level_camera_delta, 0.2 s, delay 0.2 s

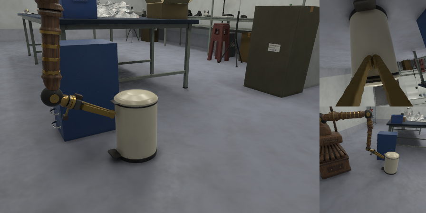R -257 519 1231, 73 47 50, -57 0 82, 0. Camera 809, 1 36 93, 100 -2 0

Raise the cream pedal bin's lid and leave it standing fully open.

R503482501503500495500
